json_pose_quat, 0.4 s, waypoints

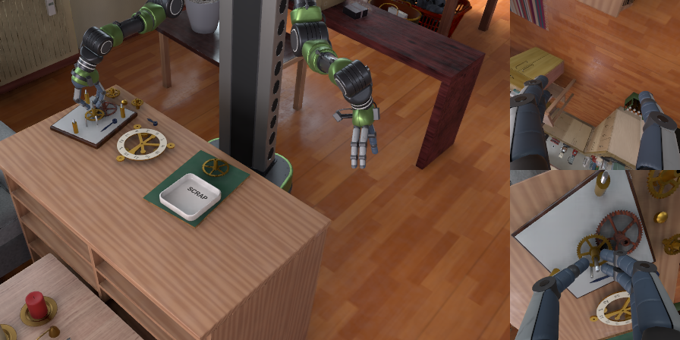R 538 -290 881, -5 3 -100, -90 44 6, 16, tips 0 -17 146, 12 16 147, -12 15 146. L 532 686 1057, 33 34 -88, -94 6 -33, 126, tips 0 75 145, 12 -74 147, -12 -74 147. Base. Camera 1766 919 2073, -68 -31 -67, -45 89 4
{"right": {"position": [0.538, -0.290, 0.881], "rotation": [0.016, 0.528, -0.849, -0.026], "gripper": 0.016, "thumb": [0.000, -0.017, 0.146], "index": [0.012, 0.016, 0.147], "middle": [-0.012, 0.015, 0.146]}, "left": {"position": [0.532, 0.686, 1.057], "rotation": [0.247, -0.684, 0.686, 0.004], "gripper": 0.126, "thumb": [0.000, 0.075, 0.145], "index": [0.012, -0.074, 0.147], "middle": [-0.012, -0.074, 0.147]}, "base": [0.000, 0.000, 0.000]}

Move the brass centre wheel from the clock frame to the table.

{"right": {"position": [0.538, -0.289, 0.861], "rotation": [0.015, 0.528, -0.849, -0.025], "thumb": [0.000, -0.016, 0.146], "index": [0.012, 0.015, 0.147], "middle": [-0.012, 0.016, 0.147]}, "left": {"rotation": [0.247, -0.685, 0.686, 0.003]}}
